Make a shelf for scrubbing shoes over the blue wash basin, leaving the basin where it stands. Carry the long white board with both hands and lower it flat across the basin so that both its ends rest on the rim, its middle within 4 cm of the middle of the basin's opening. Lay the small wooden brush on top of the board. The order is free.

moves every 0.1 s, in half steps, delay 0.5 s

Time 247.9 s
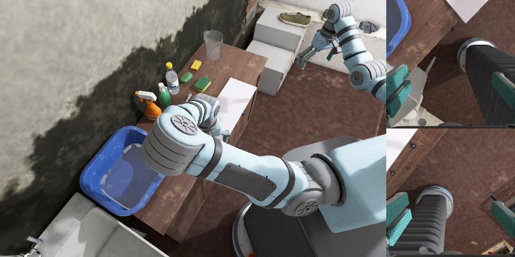C559 R613682436500600500597500525120e628643380 L496678339500600500597500525120e482583293

hold
L497488503506502499500
L492468510519504498500
L488464527532506499500
L488474547542510501500
L491488568548512500500
L495500586553512500500
L499510595555512501500
Re498500501 L505516594557510500500e489646490
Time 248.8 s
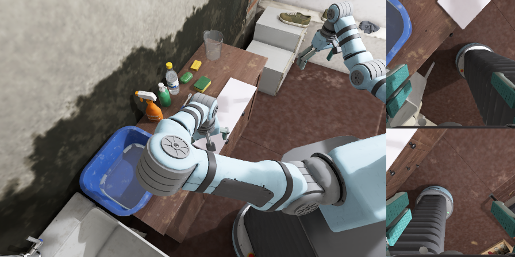C559 R614682436500600500597500525120e627643380 L495672342502599514598495522120e477591281

L505516592559510504500
L496514594560508510500
L479502599550502514500
L464490611537496518500
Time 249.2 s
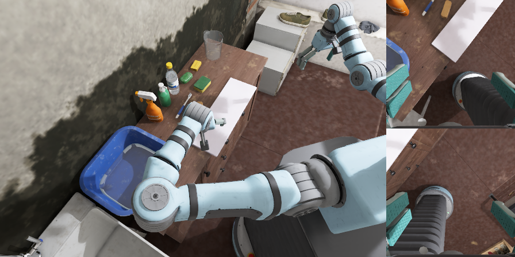C559 R613682436500600500597500525120e627643380 L493672359505587549599489509120e470615274

L462478616519496518500
L472468618506500513500
L486456618496506506500
L495446614491512504500
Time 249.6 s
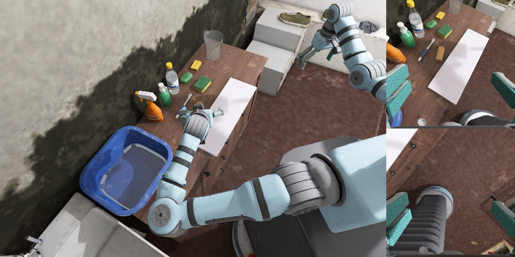C559 R613682436500600500597500525120e627643380 L492675376506564576600492498120e472643274

L500444601488514503500
L500448588483514501500
L498462569479510503500
L495478548477506504500
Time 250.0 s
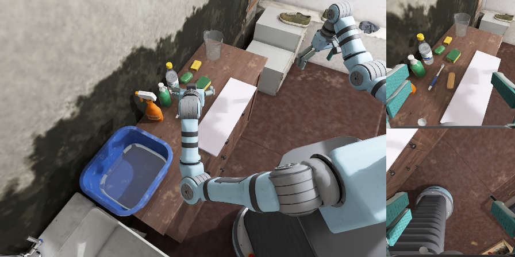C559 R613682436500600500597500525120e627643380 L485668405504557582600501495120e491671310

L496490526482502504500
hold
hold
hold
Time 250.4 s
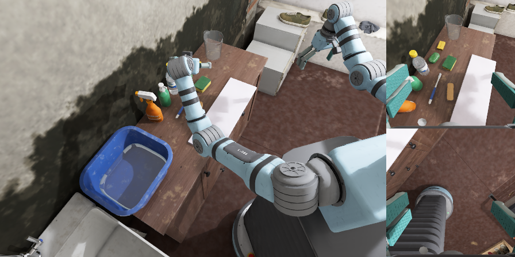C559 R613682436500600500597500525120e627643380 L484658425514567573598500482120e499652338

hold
R502502499 L501502502
R502508499e500508500 L501506502e500506500
R500514500e500514500 L500514500e500514500
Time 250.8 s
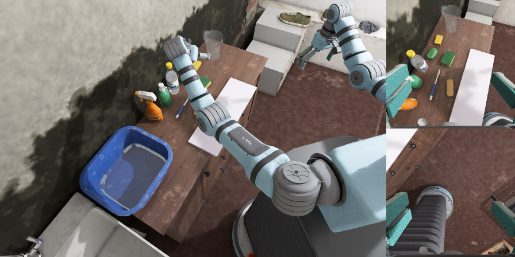C559 R613682436500600500597500525120e627643380 L484657428514573567598499480120e502643343

R500522500e500522500 L500522500e500524500
R500528500e500530500 L500528500e500530500
R500534500e500536500 L500534500e500536500
R500542500e500542500 L500542500e500542500
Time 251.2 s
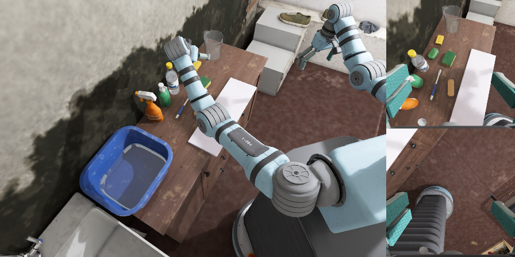C559 R613682436500600500597500525120e628644380 L484658428513573567598500481120e502644343

R500548500e500546500 L500548500e499548498
R500548500e500548500 L500548500e499548498
R500548500e500548500 L500548500e499548498
R500544500e500546500 L500544500e500546500
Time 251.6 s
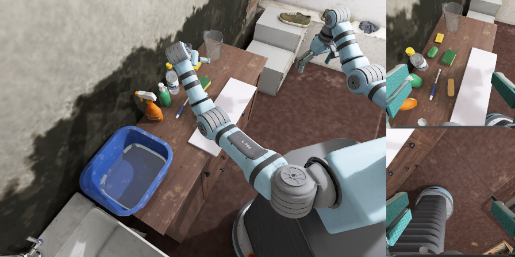C559 R613689436500600500597500525120e628650380 L484664428513573567598500481120e502650343

R499544498e500544500 L502544499e500544500
R501540497e500542500 L501540497e500542500
R502538499e500540500 L500538500e500540500
R502542499e500542500 L500542500e500542500
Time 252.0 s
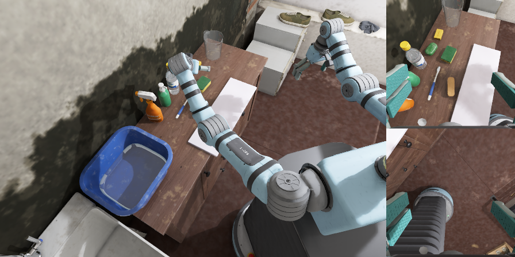C559 R613700436500600500597500525120e628661380 L484675428513573567598500481120e502661343

R500540500e500540500 L500540500e500540500
R500538500e500538500 L500538500e500540500
R500536500e500538500 L500536500e500538500
R500540500e500542500 L501540497e500542500
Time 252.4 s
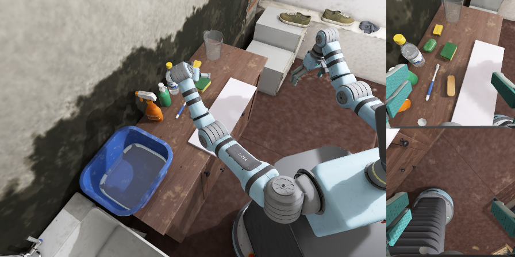C559 R613709436500600500597500525120e628670380 L484685428513573567598500481120e502670343

R500544500e500544500 L501544497e500544500
R500544500e500544500 L500542500e500542500
R500540500e500542500 L500540500e500540500
R500540500e500542500 L500540500e500542500
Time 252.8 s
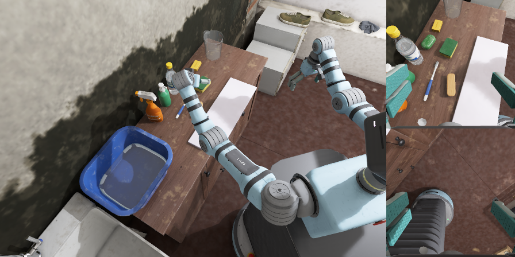C559 R613718436500600500597500525120e628679380 L484694428513573567598500481120e502679343

R499542498e500542500 L500542500e500542500
R499538498e500540500 L500538500e500540500
R502540499e500542500 L502540499e500542500
R502542499e500542500 L502544499e500544500
